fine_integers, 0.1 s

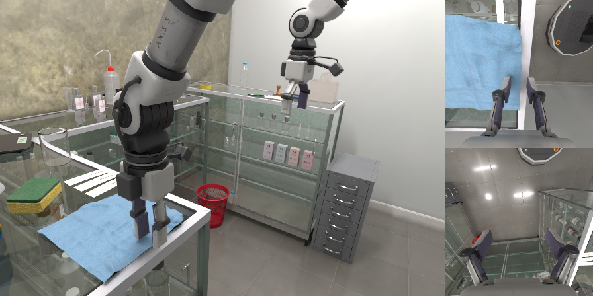R 564 -248 1177, 0 0 -100, 0 100 0, 96. L 602 218 1029, 0 0 -100, -100 -8 0, 31. Camera 275 469 1346, 55 -75 -36, -79 -61 5
56412,-24822,117740,0,-31394,15,9600,60249,21780,102945,23016,-21326,0,3091

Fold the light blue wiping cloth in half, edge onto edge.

56359,-24811,117770,-1,-31406,15,9600,60158,21761,101758,23035,-21350,47,3091
